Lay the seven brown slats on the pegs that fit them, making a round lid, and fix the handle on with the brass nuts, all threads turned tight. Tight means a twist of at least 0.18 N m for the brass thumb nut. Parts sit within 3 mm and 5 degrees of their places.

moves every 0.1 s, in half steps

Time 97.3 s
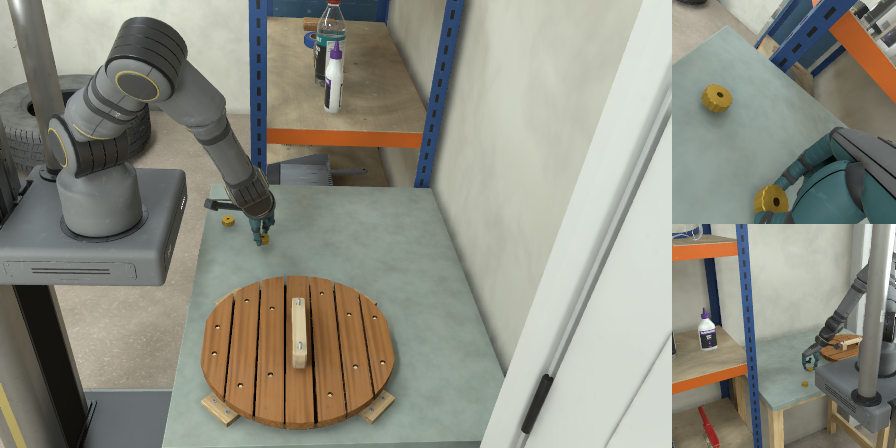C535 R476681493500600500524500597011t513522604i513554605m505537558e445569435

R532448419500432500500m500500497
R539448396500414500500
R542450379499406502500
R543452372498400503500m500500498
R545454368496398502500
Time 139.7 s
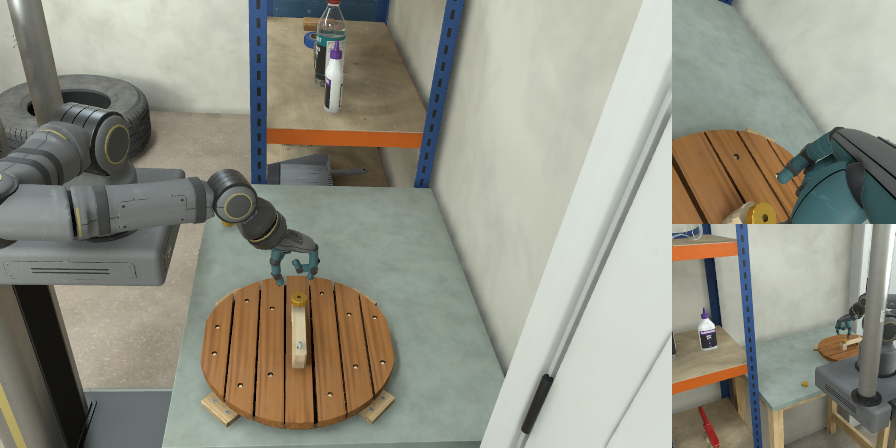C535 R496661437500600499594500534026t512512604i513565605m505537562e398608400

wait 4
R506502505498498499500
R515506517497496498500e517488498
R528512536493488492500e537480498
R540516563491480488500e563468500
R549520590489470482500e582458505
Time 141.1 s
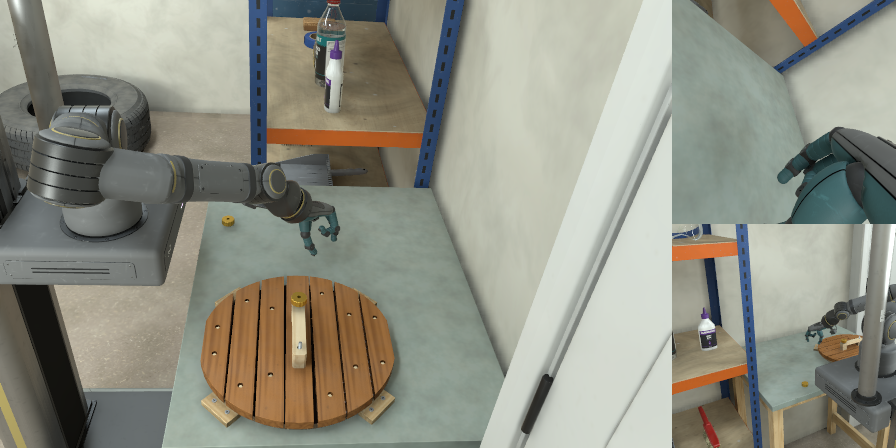C535 R507668471523597495570487570026t512512604i513565605m505537562e426594405

R431530709501398486500e623420599
R393530693501390496500
R364530665499388504500e590422629
R345530628495390514500e569426633
R338528587487394520500e549434630
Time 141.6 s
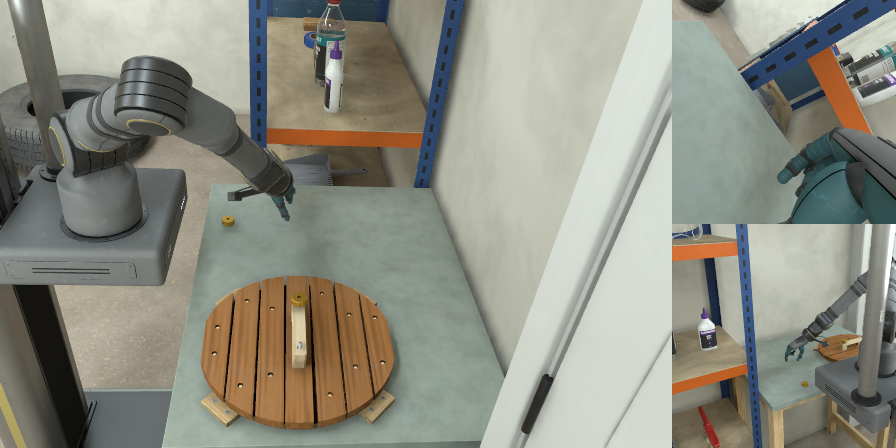C535 R488674508524596513506485599026t512512604i513565605m505537562e448578427

R342522548480404523500
R359516516476414522500
R384510494474428521500
R412504480474442518500
R439500478477458513500
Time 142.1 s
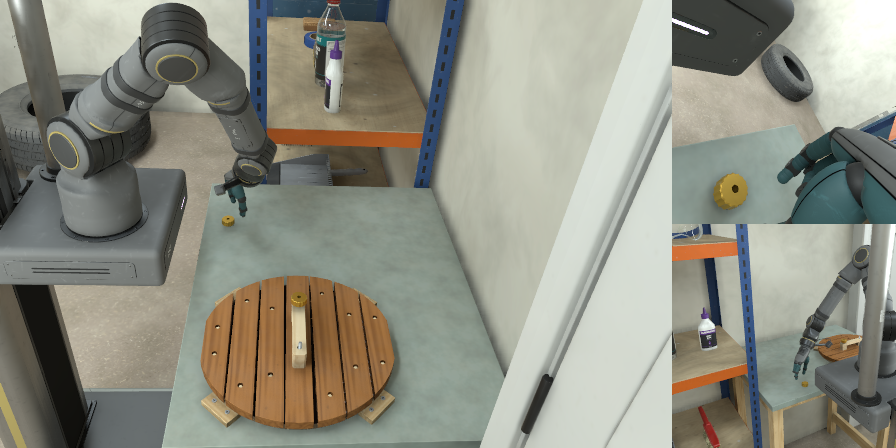C535 R459677513503600505449497586026t512512604i513565605m505537562e451568448

R462498484484474508500
R482500491492486504500
R494500495
hold
hold
hold
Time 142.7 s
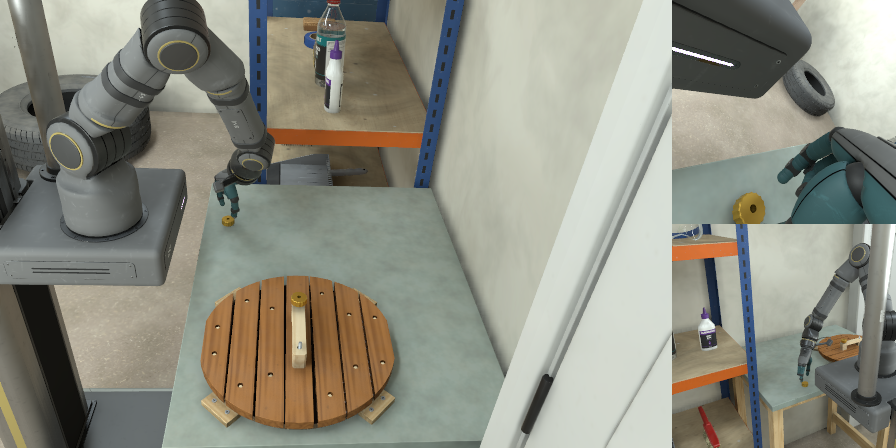C535 R455677511500600500442500581026t512512604i513565605m505537562e450566453

R500520497
R500538497
R500544497
R501536498
R501522498
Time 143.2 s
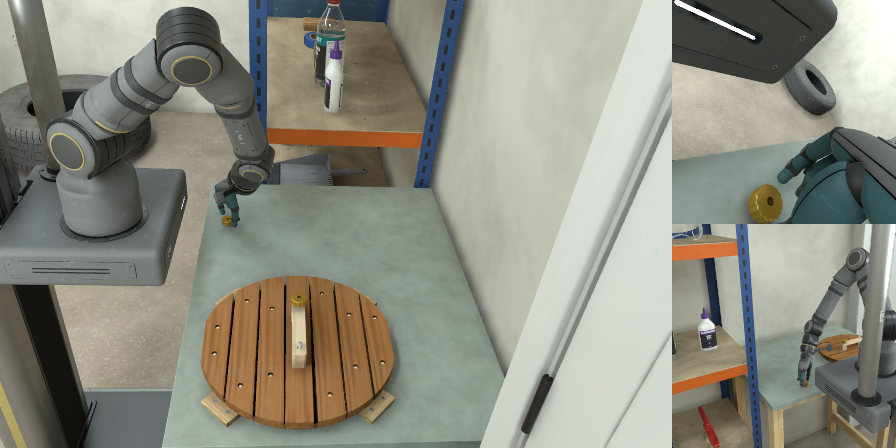C535 R455684511500600500442500581026t512512604i513565605m505537562e454570453

hold
hold
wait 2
Rt501506500i500495500
Rt501511500i500489500
Rt501512500i500488500
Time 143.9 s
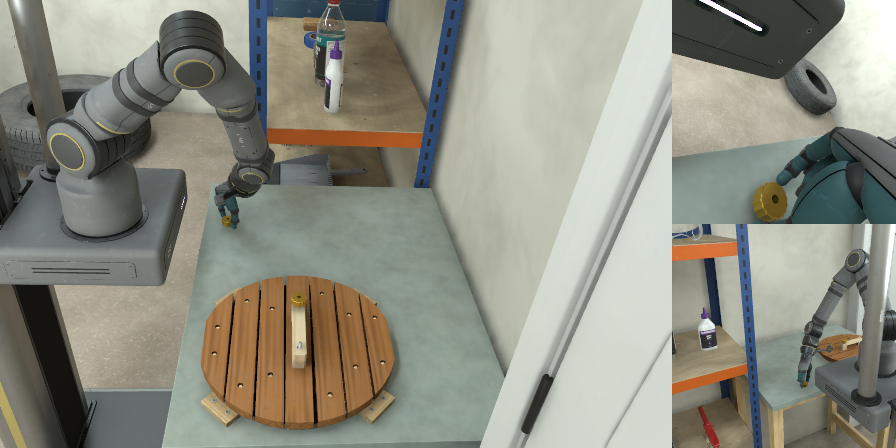C535 R455685511500600500442500581023t512514604i513563605m505537562e456572453

Rt500511500i500489500
Rt500502501i500499500
Rt500503499i501494498
Rt501510497i502487496m500500497
Rt501514495i503483494
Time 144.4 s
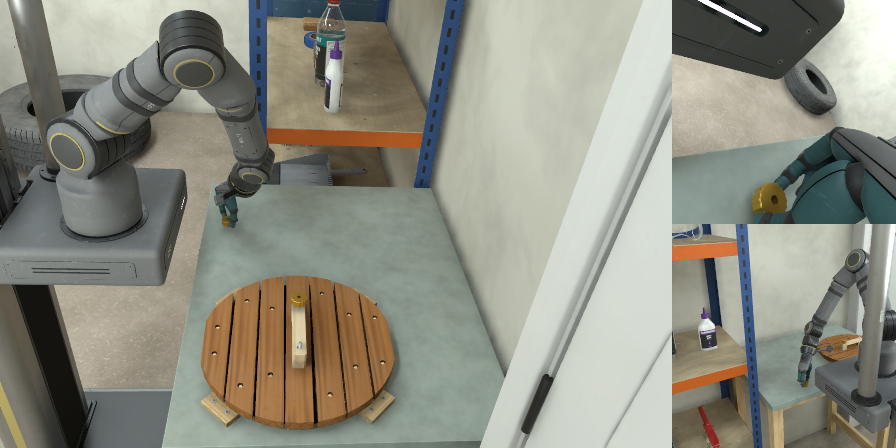C535 R455684511500600500442500581013t513521605i513555605m505537561e456571453

R502492491i502486495
R507478480500498500500t501517495i502484495m500500497
R517466455500494500500
R528462423500490500500m500500497
R540462395499488502500
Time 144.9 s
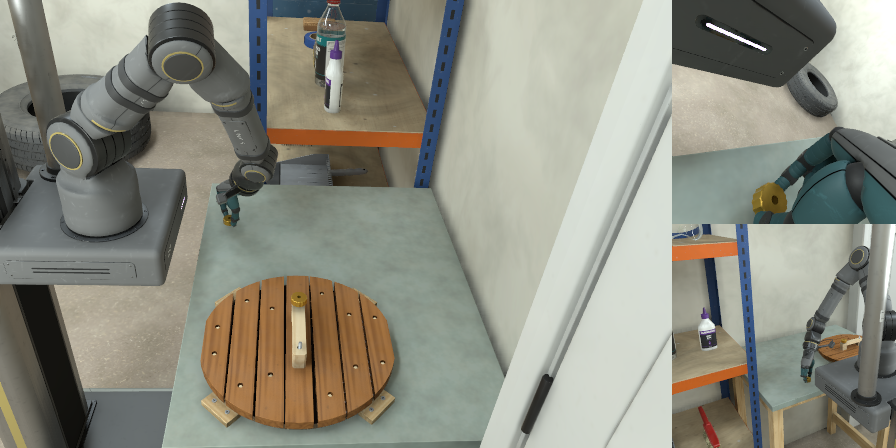C535 R457680505500600500440500580012t513522604i513555605m506537557e451568451

R547464375499486502500
R550464365499484502500m500500498
R552466359500484500500
R554466357500484500500
R556468357500484500500m500500498
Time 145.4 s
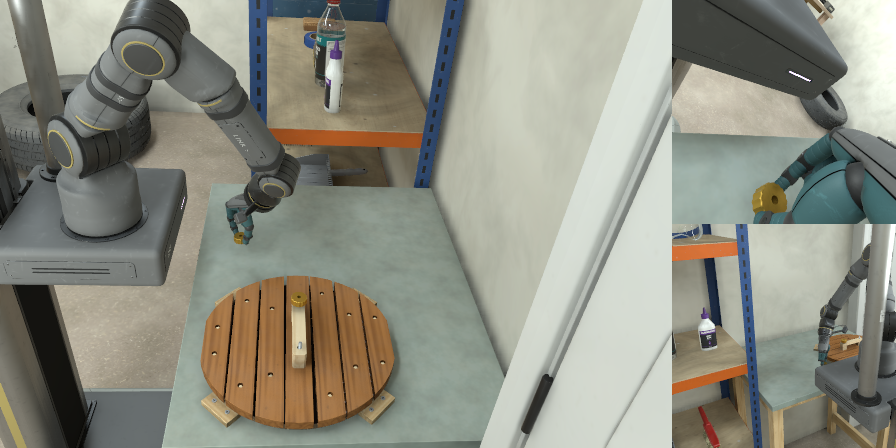C535 R467674479500600501432500574012t513522604i513555605m506537554e444565443

R556468357499482502500
R556468357499482502500
R556468357497482500500
R556468357498484499500
R558472358498484499500
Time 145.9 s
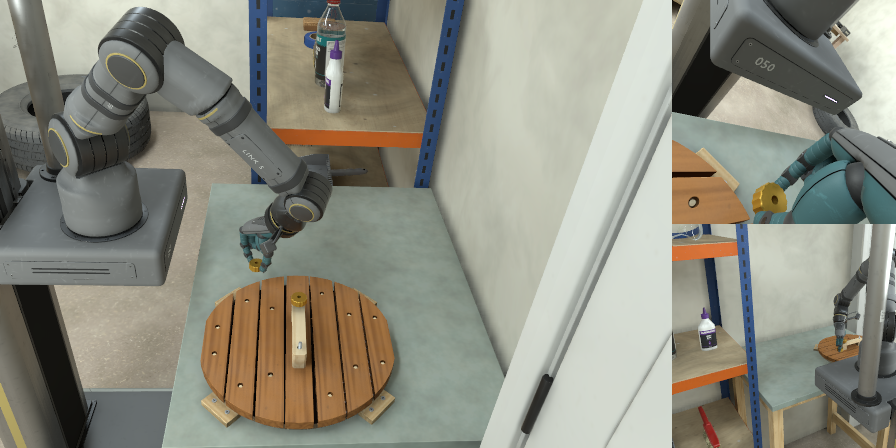C535 R478667451500600500424500565012t513522604i513555605m506537553e443567436

R560472359500484500500
R563476362499482502500
R567480363499482502500
R569488369497484500500
R569496379498484499500
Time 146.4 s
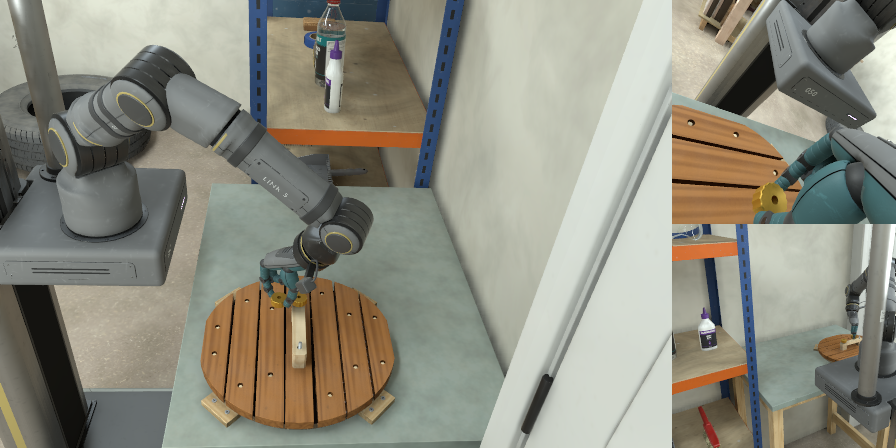C535 R491662424499600501417499556012t513522604i513555605m506537553e449578429

R560506402498488499500
R543516430498490499500
R527520458
R515516481
hold
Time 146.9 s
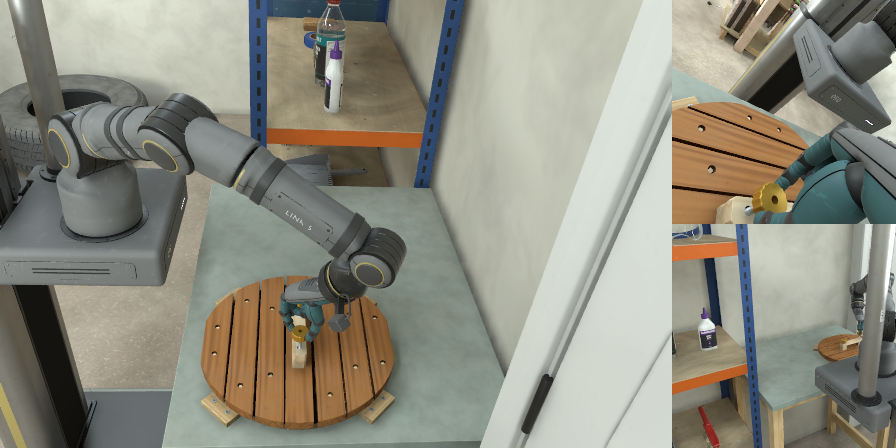C535 R499665410500600500414499551011t513522604i513555605m506537553e456591426

hold
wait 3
R499500502
R499504502
R497506500
R500510500
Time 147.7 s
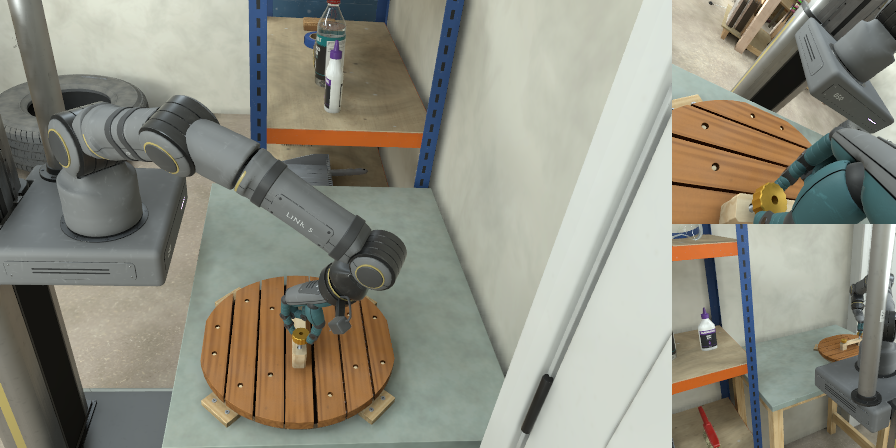C535 R499665410500600500414500551011t513522604i513555605m506537553e456592426

R500510500
R500512500
R500512500t500516496m500501500
R500512500
R500512500
